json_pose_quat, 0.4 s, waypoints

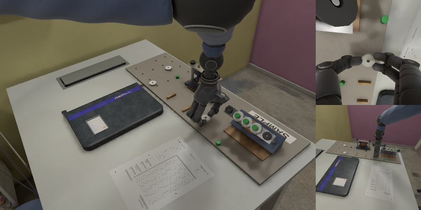R 456 -787 45, -1 1 -100, -80 60 2, 25, tips 0 -27 159, 15 21 160, -15 21 160. Base. Camera -231 -836 705, 72 25 -65, 27 -96 -7
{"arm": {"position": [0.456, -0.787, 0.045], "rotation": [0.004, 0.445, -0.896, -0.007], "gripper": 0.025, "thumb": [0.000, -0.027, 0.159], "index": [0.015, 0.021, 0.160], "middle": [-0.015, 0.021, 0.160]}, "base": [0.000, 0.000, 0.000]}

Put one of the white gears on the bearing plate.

{"arm": {"position": [0.568, -0.781, 0.146], "rotation": [0.005, 0.428, -0.904, -0.008], "gripper": 0.010, "thumb": [0.000, -0.024, 0.157], "index": [0.015, 0.018, 0.159], "middle": [-0.015, 0.018, 0.159]}}
